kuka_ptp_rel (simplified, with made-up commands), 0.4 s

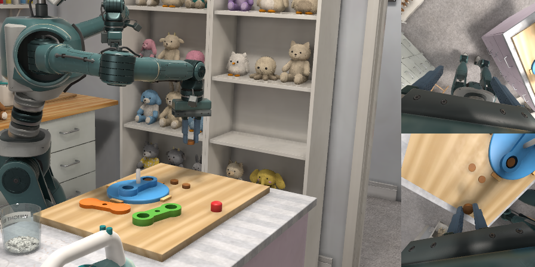R joints 91 55 -97 99 -91 84 -51, 473 -278 145, 0 0 -100, -100 -9 0, 22. L joints 107 40 -73 133 -61 100 -82, 263 118 316, 0 0 -100, 0 -100 0, 110. Torso joints 459. Base. Camera 166 -1948 585, 19 95 -24, 98 -19 3

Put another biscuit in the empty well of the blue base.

R: PTP_REL {A1 1.39, A2 18.19, A3 1.43, A4 14.74, A5 0.18, A6 3.07, A7 8.78}
R: GRIP(19.5)
L: PTP_REL {A1 -0.04, A2 0.06, A3 0.00, A4 0.01, A5 -0.03, A6 0.00, A7 -0.06}
